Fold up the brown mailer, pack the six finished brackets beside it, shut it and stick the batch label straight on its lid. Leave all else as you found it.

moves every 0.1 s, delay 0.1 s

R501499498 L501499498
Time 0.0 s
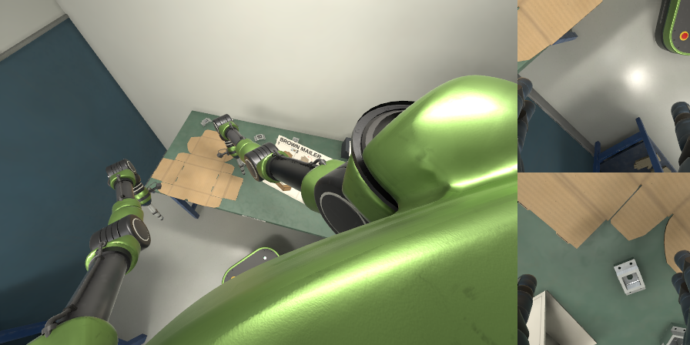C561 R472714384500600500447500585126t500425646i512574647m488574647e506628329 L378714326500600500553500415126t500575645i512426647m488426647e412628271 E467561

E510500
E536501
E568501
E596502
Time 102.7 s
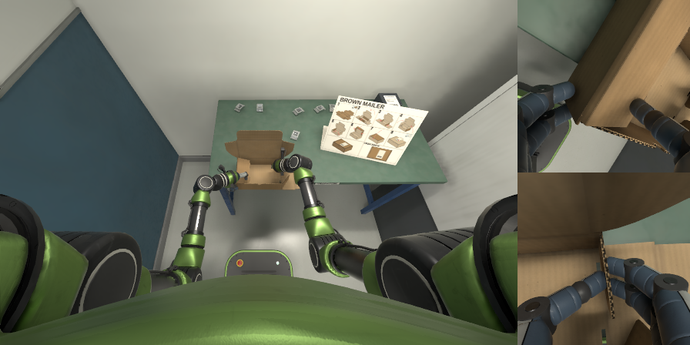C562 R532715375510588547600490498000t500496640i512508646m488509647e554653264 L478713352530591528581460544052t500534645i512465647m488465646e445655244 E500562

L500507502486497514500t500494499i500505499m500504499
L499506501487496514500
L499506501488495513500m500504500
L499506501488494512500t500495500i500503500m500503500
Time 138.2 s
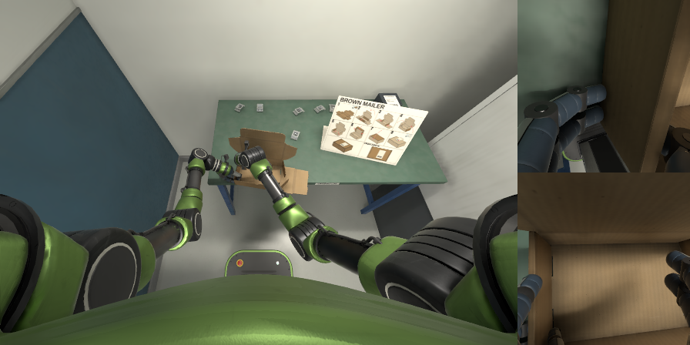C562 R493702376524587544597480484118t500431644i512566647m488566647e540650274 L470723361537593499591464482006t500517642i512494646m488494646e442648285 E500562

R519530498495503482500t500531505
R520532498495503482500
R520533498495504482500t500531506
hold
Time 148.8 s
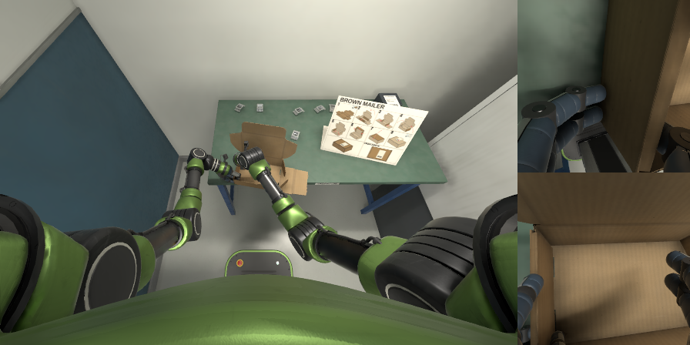C562 R492703376525586544596482481117t500432645i512566647m488566647e539649274 L469722361538593499591463482007t500518643i512494646m488493645e441648285 E500562

Li500504499
Rt500518504
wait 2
R510522496
R511523496495501488500
R511524496
R512525496495501487500
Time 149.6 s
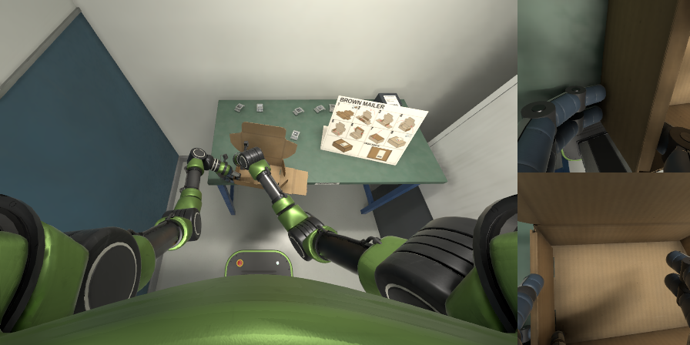C562 R492703376525586544596481481117t500433645i512566647m488566647e539649274 L469722361538593499591463482008t500518643i512493646m488492646e441648285 E500562

R512527496
R512528496494501487500
hold
R513528496494502486500
hold
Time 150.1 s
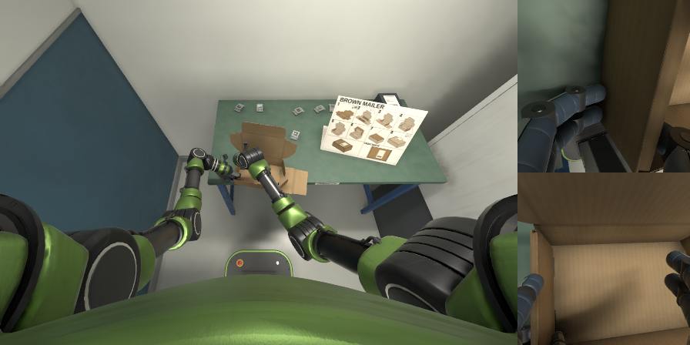C562 R492703376525586544596481481117t500433645i512566647m488566647e539649275 L469722361538593499591463482008t500517643i512493646m488492646e441648285 E500562

Rt500518505
Rt500519505
R512528496
hold
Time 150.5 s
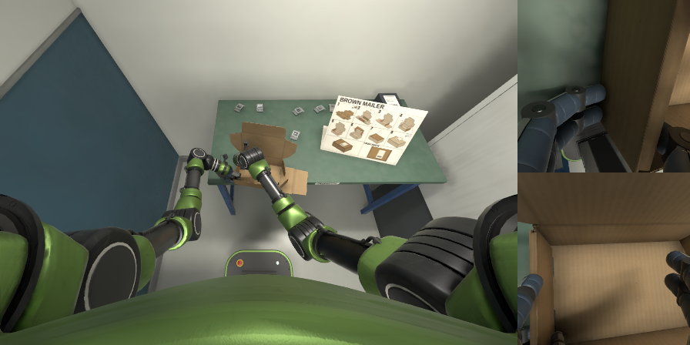C562 R492703376525586544596481481118t500432645i512566647m488566647e539649275 L469722361538593499591463482008t500517643i512493646m488492646e441648285 E500562

hold
Rt500520505
hold
R512528496 Li500503499m500503500
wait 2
R512527496494501487500 L500502500t500496498i500502499m500501499
R511525496495501488500t500520504 L500501500t500500499i500501500m500500499
R510524496 L500500500t500501500i500499500m500498500
R510522496495501488500t500521504 L501499500t500502500i500497500m500497500
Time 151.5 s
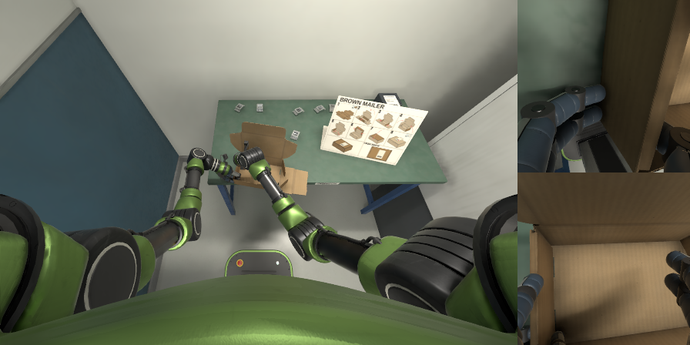C562 R492703376525586544597482481117t500432646i512566647m488566647e539650274 L469722361538593499591463482009t500519643i512493646m488492646e441648285 E500562

R510520497496501489500 Lt500503500i500495500m500496500
R510519497 L502498501t500509501i500487500m500488500
Rt500519504 L502498501t500512501i500485500m500486500
Lt500512502i500487501m500488501
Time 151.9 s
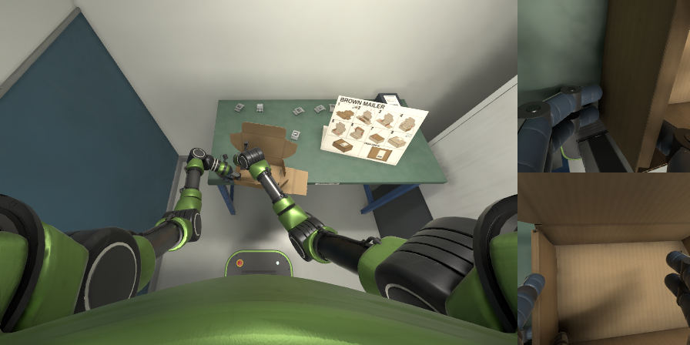C562 R492703375524586544597482481116t500434646i512566647m488566647e540650274 L470722360538593498591463482019t500523644i512488646m488487646e441648284 E500562

L502499500t500509501
Lt500506501
hold
Rt500518504 L501500501t500501500
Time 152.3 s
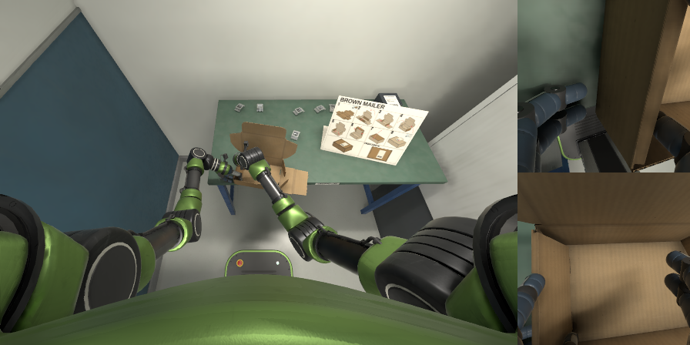C562 R492703376525586544596482481116t500434646i512566647m488566647e540650274 L470721360538593498591463482043t500536646i512476647m488476647e442648284 E500562

Lt500496500
Lt500495500
Lt500495500
Lt500495500
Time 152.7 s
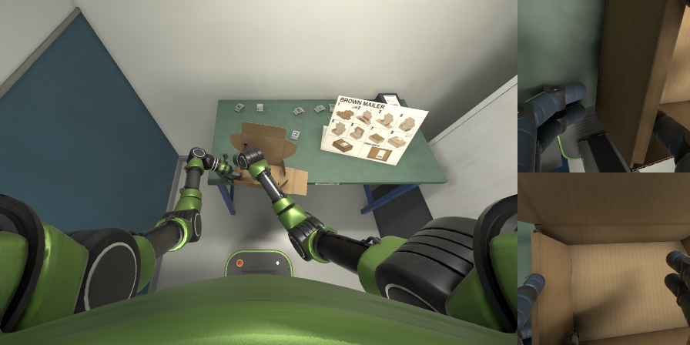C562 R492703376525586544596482481116t500433646i512566647m488566647e540650274 L470721360538593498591462482042t500535646i512475647m488476647e442648284 E500562

Rt500518504 Lt500496499
hold
hold
hold
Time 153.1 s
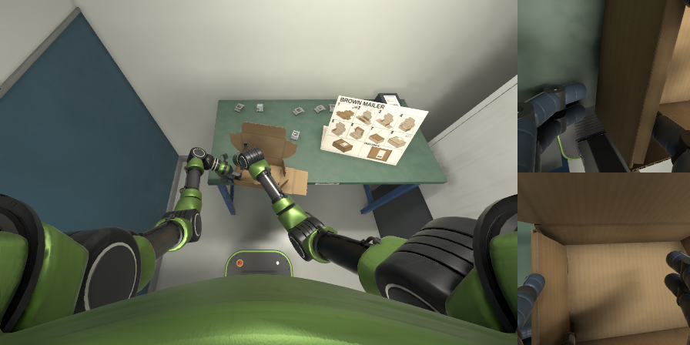C562 R492703376525586544596482481116t500433646i512566647m488566647e540650274 L470721360538593498591463482039t500532645i512475647m488476647e441648284 E500562

Rt500517504
R510519497 Li500501500m500501500
R509517497497501491500 L502500500t500491498i500507498m500507498
R507514497497501493500 L503500500t500480494i500516495m500516495
R506512498498501494500 L504500500t500471488i500523491m500522491
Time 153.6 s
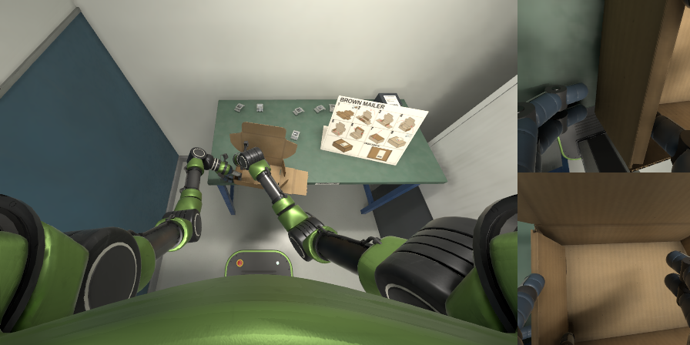C562 R492703375525586545597482481116t500433646i512566647m488566647e540650274 L470721360538593498591463482032t500528645i512479646m488479646e441648284 E500562

R505509498498501495500 L504500500t500476490m500518493
R504503499499500496500 Lt500508505i500489504m500489504
R503497499500500498500t500513503 L502499499t500511507i500485506m500485506
R506488498 Lt500512507i500482506m500484506
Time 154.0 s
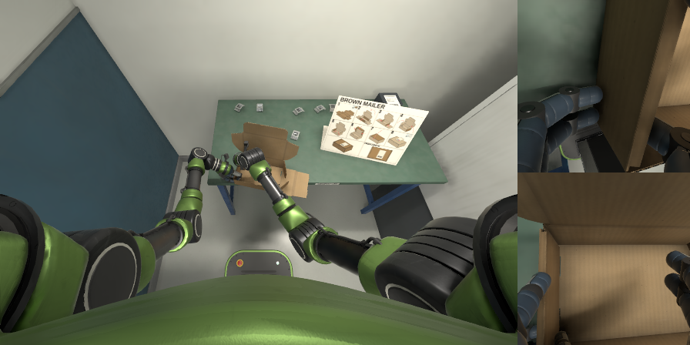C562 R492702375524586545597483481105t500444649i512566647m488566647e540650272 L471721359538593498591463482020t500520644i512483645m488483645e442648282 E500562

R510479497499501499500t500497501i500505500m500504500 Lt500508504i500493502m500492503
R517475497497506503500t500485499i500508500m500508500 Lt500504501i500500499m500499500
R524478497494511508500t500480497m500507500 Li500503499
R529482498492514512500t500484496 Lt500499499m500500499
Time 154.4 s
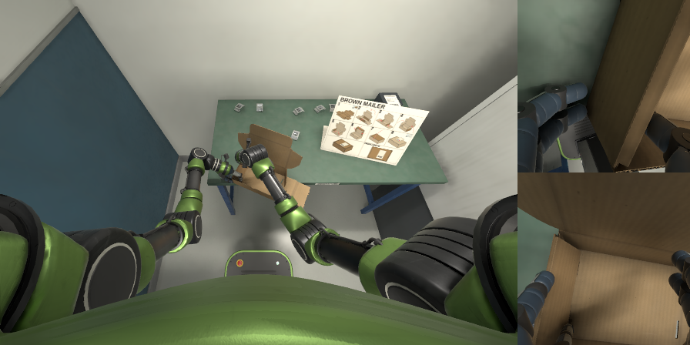C562 R495696374523588542596485478118t500438649i512572647m488573646e541650271 L471721359538593498591463482035t500528648i512477647m488477648e442648281 E500562

R530485498492515514500t500490497 Lt500498499m500501499
R529488497492516514500 L501500500t500496498
R527490495493516515500t500498499 Lt500496498
R526491493493515515500 Lt500496498m500502500
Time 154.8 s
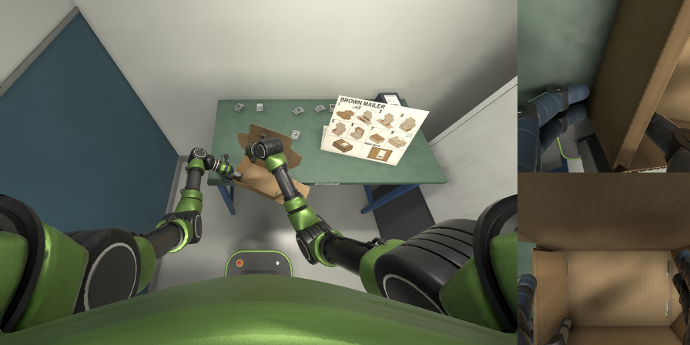C562 R505691373515594530592498462126t500425646i512574647m488574647e545651270 L471721359538593498591462482033t500527647i512478647m488477647e442648281 E500562

R524492492494515516500 Lt500496499
R523493492494515516500 Lt500497499i500501500
R522494491494515516500 Lt500494498i500504499m500504499
R521495491494514516500 Lt500491497i500506498m500507498
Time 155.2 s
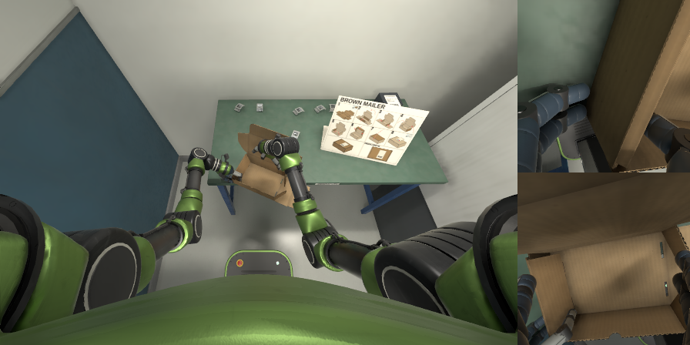C562 R513689370501598522583511446126t500425645i512574647m488574647e549652267 L471721359538593498591463482030t500525646i512479646m488477647e442648282 E500562

R520496489493514516500 Li500506498m500508497
R519496489493514516500 Li500504499m500508498
R518497488493514516500 Lt500496500i500501500m500505499
R516498488493514516500 Lt500498500m500504499
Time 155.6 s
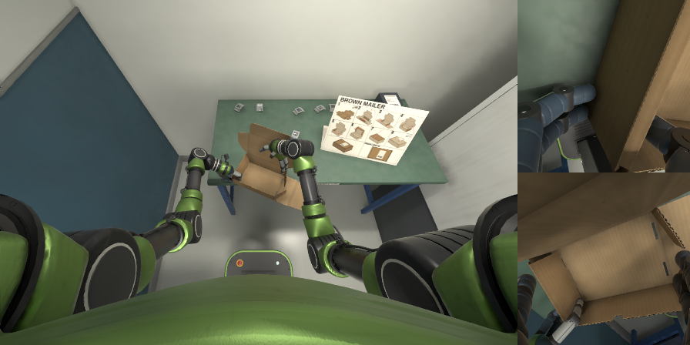C562 R520687366483597515568522430126t500425645i512574647m488574647e553653261 L471721359538593498591463482022t500521644i512484645m488478646e442648282 E500562

R515499488493514516500 Lt500500501i500498501m500503500
R514500488493514516500 Lm500502500
R514501487493514516500 Lt500501500i500497501
R513503487492514516500
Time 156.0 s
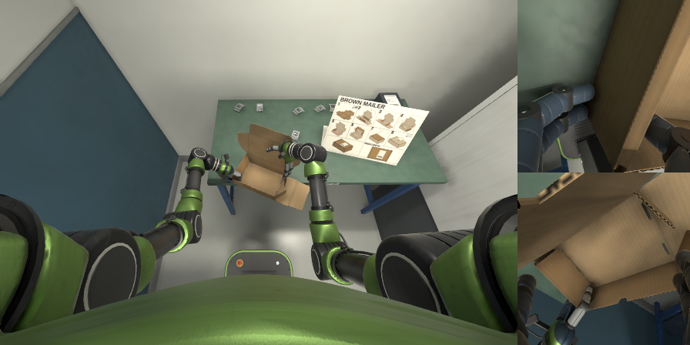C562 R524687362468594511552527419126t500425645i512574647m488574647e554654257 L471721359538593498591463482025t500522646i512483646m488478647e441648282 E500562

R512503487492513516500 Lm500502500
R511505488491513516500
R510506489491513516500 Li500499500m500501499
R510508489490513516500
